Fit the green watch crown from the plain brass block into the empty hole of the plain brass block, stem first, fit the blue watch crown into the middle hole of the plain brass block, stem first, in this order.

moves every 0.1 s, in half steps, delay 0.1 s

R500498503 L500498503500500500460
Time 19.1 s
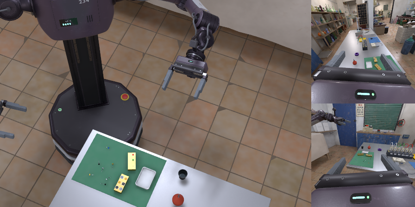C558 R387843445598510481482487402110e303783520 L527818461461521410412520543110e540833591

L490512498503498500460
L476534489507494502460
L462554479510492502460
L453568474514490501460
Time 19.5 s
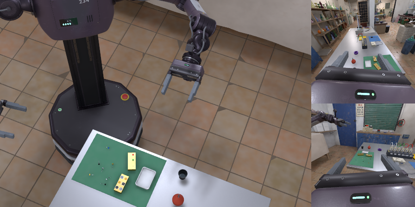C558 R387843445598510481482487402110e303783520 L523823459463524410411517541083e540834591

L448578470515486503500
L446580469515486503500
L445582470515488503500e488530466
L445584470515486503500e477538462
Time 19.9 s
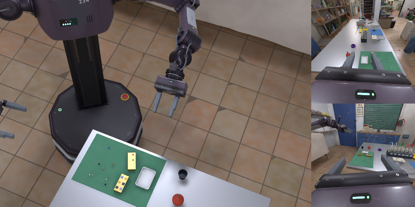C558 R387843445598510481482487402110e303783520 L509843450472535411406510534050e538839585

L445584470517486502500e470542460
L446584472517486502500e463546458
L448584470515488503500e459546459
L449582472515488503500e454542460
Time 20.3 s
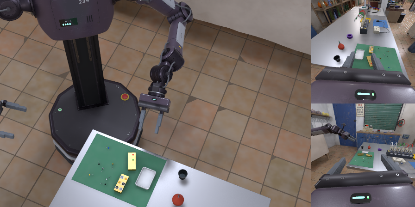C558 R387843445598510481482488402110e303783520 L499860444479545413403505526050e532846578

L454574475514490504500e455536464
L461564480511490504500e460528470
L470554485508492501500e468522477
L481542489506496501500e478514482
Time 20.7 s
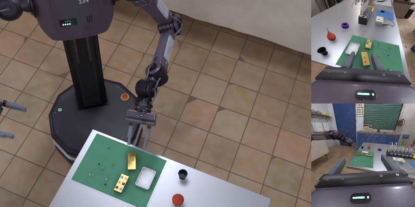C558 R387843445598510481482487402110e303783520 L488878438485553417402501518050e521855570

L491526495503498500500
L497510500
hold
hold
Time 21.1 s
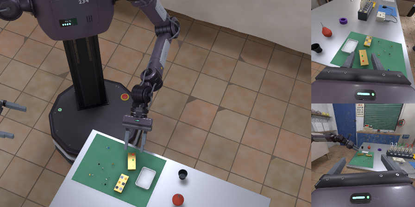C558 R387843445598510481482487402110e303783520 L486881437486554417401500517050e520856569

hold
hold
L503496503
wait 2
L501502502500500500462
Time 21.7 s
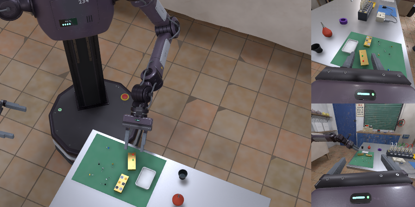C558 R387843445598510481482487402110e303783520 L487881437486554417401500517050e520856569

L501512492
L499522483
L497528477
L497532477501500502500
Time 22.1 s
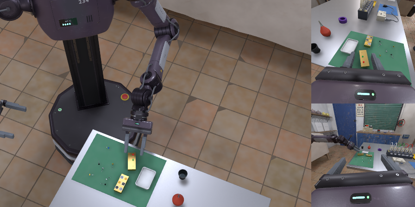C558 R387843445598510481482487402110e303783520 L486886433486555417401500517037e519856566

L500526484
L502518496
L501508502
hold
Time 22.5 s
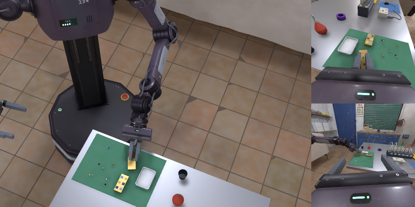C558 R387843445598510481482487402110e303783520 L486890431486555418401500517012e518857563

hold
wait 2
L498498501500498500497
hold
L501498502
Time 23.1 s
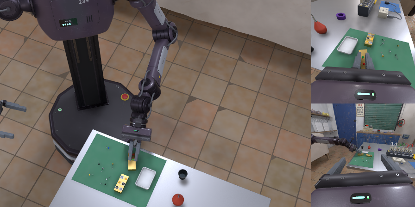C558 R387843445598510481482487402110e303783520 L485890431486555418401500516008e517857563

L503498503498500501497
hold
hold
hold
L501494502
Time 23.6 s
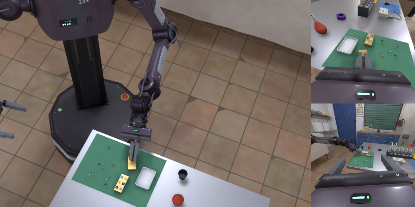C558 R387843445598510481482487402110e303783520 L486890431486554417401499516005e517857564

L501490502500500500508
L503484503
L501482502e497502497
L503484497e494502492
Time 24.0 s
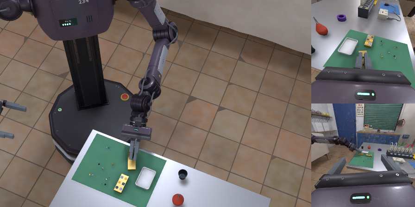C558 R387843445598510481482487402110e303783520 L486888431486555417401499516005e518857563

L502490493
L503494485499500498500
L503496482
L505498483
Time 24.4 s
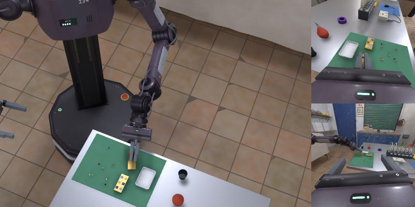C558 R387843445598510481482487402110e303783520 L486886428487554417401500516005e517857561

L503500487
L501500494
hold
hold
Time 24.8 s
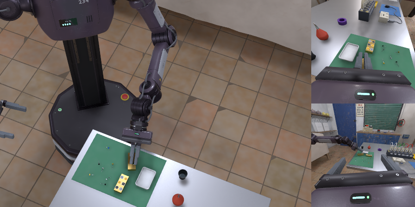C558 R387843445598510481482487402110e303783520 L486886425487554417401500516005e517857558

hold
L500500503
L497502503
L498504501
L501502502
L501502502
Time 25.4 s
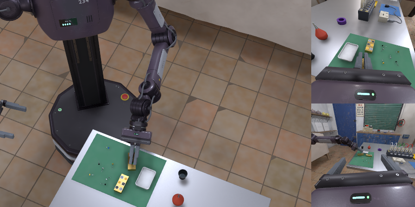C558 R387843445598510481482487402110e303783520 L486887425487554417401500516005e516857558

L503504503
L503504503
L501504502
L501506502
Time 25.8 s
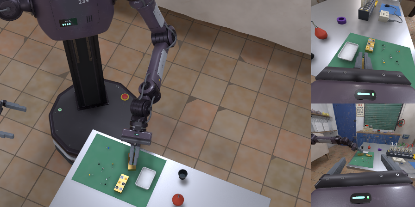C558 R387843445598510481482487402110e303783520 L486888425486554417401500516005e516857558

L501506502
L501508502
L501508502
L501504502
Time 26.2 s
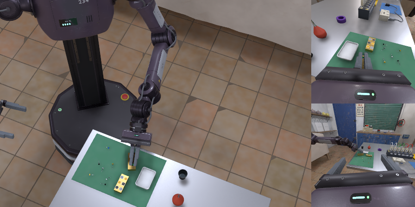C558 R387843445598510481482487402110e303783520 L486890425487554417401500516005e516857558

hold
hold
L501500502500500500510
L501500502500500500505
hold
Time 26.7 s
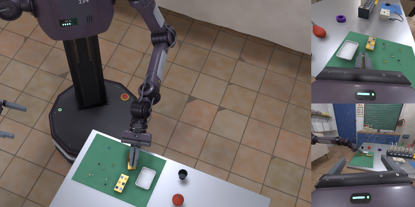C558 R387843445598510481482487402110e303783520 L486890425486554417401500516005e516857558

hold
hold
hold
L501488504500498500500
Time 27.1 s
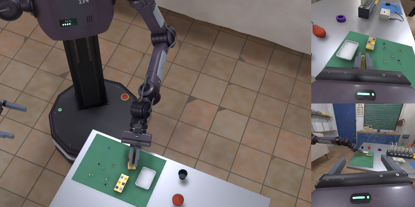C558 R387843445598510481482488402110e303783520 L486890425486554417401500516010e516857558

L499472506503496500500
L495466507507490499508e488506492
L490474510514482499500
L485486517520476499500
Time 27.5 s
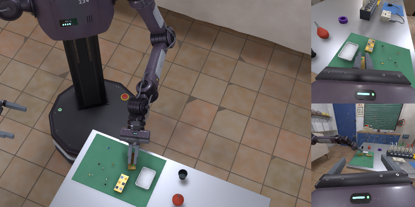C558 R387843445598510481482488402110e303783520 L485885426493560420400500508010e514858557

L484490518523472500500
L482492519524470501500
L482494519523470502500
L482498519523470502500
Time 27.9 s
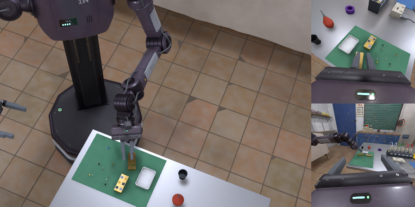C558 R387843445598510481482487402110e303783520 L481883430508571430401499489018e511859552

L484500521524472504500
L482498519523472507500
L482498519522470508500
L482500519522470508500
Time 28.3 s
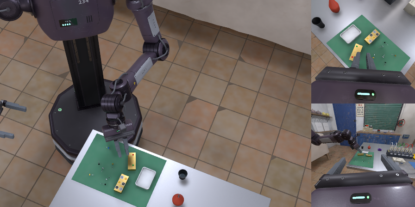C558 R387843445598510481482487402110e303783520 L477883434518583447406499467018e508858543

L482500519523470510500
L484500518522470511500
L484502518520472512500
L485502520520472515500
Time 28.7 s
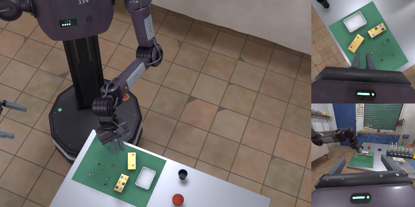C558 R387843445598510481482488402110e303783521 L473884438522592467416500446018e501856534

L484504521518470516500
L482504519517470515500
L482504519517472515500
L484506518517470517500
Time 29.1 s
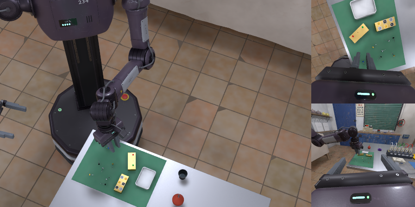C558 R387843445598510481482487402110e303783521 L468885442515598487433500426018e492856530

L484506518515472519500
L484508518512474518500
L487508516510476515500
L491510515507482512500
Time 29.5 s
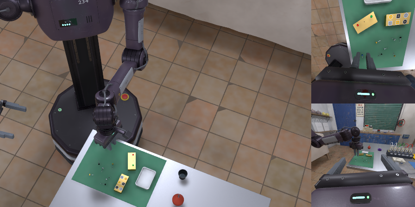C558 R387843445598510481482487402110e303783521 L464887445503600499449500414018e485856530

L492512512505486509500
L496510508503490507500e493498498
hold
hold
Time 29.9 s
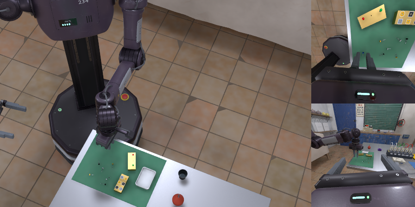C558 R387843445598510481482487402110e303783521 L463889447497600502456500410018e484856530

hold
L500512503500500500497
L498524501500498500500
L500528503
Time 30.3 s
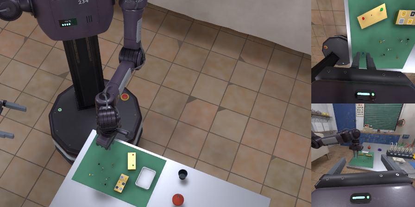C558 R387843445598510481482487402110e303783520 L463891447497600502456500410018e484856530

L501526502
L501520502
L501512502497500500497
L503506503
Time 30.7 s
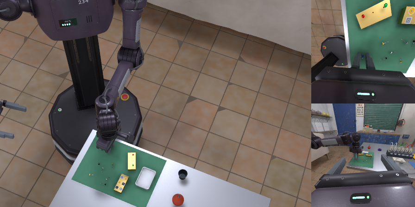C558 R387843445598510481482488402110e303783520 L463896447497600502457500410012e482857532

hold
hold
L501498502500498500497
hold
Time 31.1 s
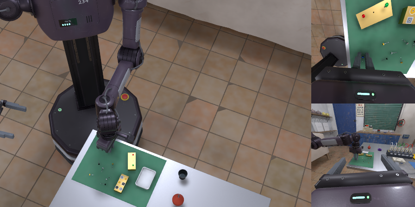C558 R387843445598510481482487402110e303783520 L463897447497600501457500410008e482857532

L500500503500500500497
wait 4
L503498503500500500508
hold
hold
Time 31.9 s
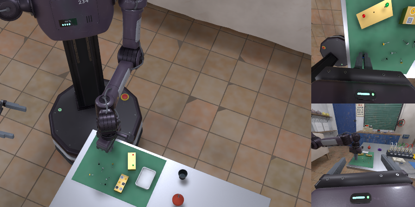C558 R387843445598510481482487402110e303783520 L463897447498600501457500410005e482857532

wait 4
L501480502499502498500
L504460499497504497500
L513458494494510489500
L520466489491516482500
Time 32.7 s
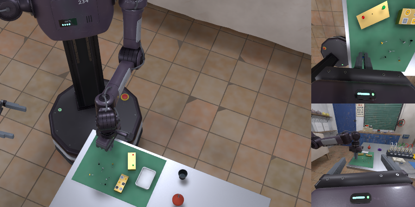C558 R387843445598510481482487402110e303783520 L463892446500600499455499411005e485857531

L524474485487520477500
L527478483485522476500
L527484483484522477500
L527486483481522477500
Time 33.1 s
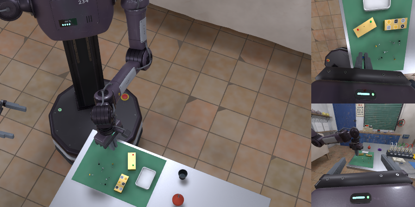C558 R387843445598510481482487402110e303783520 L469886442517598488441500419005e494855529

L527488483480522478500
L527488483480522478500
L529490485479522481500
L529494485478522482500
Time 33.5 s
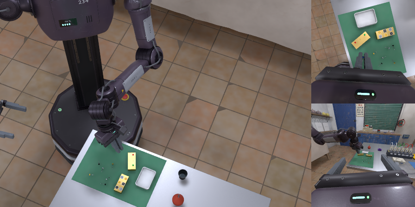C558 R387843445598510481482487402110e303783520 L474884439529592472430500429005e503854530

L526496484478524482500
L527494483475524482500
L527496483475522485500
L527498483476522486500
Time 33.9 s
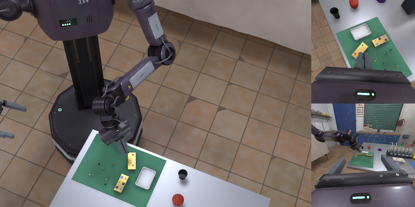C558 R387843445598510481482487402110e303783520 L480883434534580451418500443005e516850532

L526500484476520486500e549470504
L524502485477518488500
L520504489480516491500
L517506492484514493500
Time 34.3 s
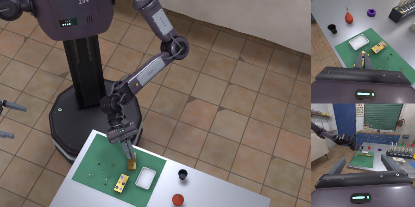C558 R387843445598510481482487402110e303783520 L485883430533566432410500456005e528843534

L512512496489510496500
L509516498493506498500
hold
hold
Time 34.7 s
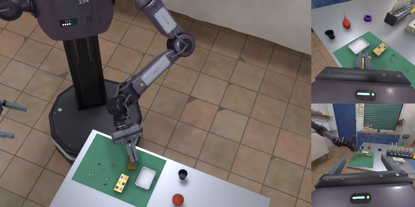C558 R387843445598510481482487402110e303783520 L488886429530558424407500463005e532840534

L501498502
hold
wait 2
L500500503
L497502500
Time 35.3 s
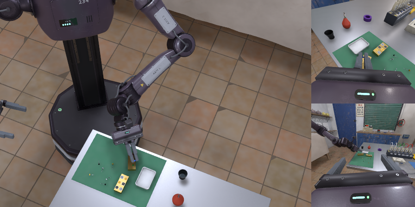C558 R387843445598510481482487402110e303783520 L488886428530558424407500464005e532840534

L497504500
L498504501
L500502503
L499502506
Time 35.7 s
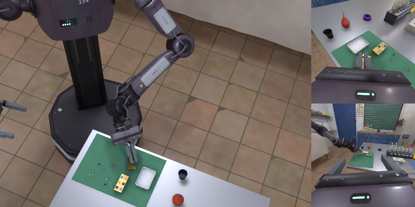C558 R387843445598510481482488402110e303783520 L487888428530558424407500464005e531840534

L501504507
L501506507
hold
L500500503
